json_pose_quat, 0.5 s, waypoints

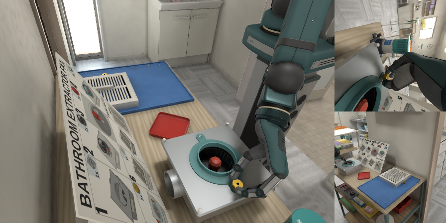R 569 402 103, 63 -13 -77, 14 99 -5, 17, tips 15 29 124, 21 62 126, 4 60 125. Base. Camera 837 544 496, -38 -67 -64, -89 45 5
{"arm": {"position": [0.569, 0.402, 0.103], "rotation": [0.338, 0.058, 0.938, -0.047], "gripper": 0.017, "thumb": [0.015, 0.029, 0.124], "index": [0.021, 0.062, 0.126], "middle": [0.004, 0.060, 0.125]}, "base": [0.000, 0.000, 0.000]}

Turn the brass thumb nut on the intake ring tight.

{"arm": {"position": [0.573, 0.400, 0.102], "rotation": [0.084, 0.346, 0.934, -0.016], "gripper": 0.000, "thumb": [0.017, 0.044, 0.120], "index": [0.021, 0.052, 0.122], "middle": [0.004, 0.059, 0.123]}}
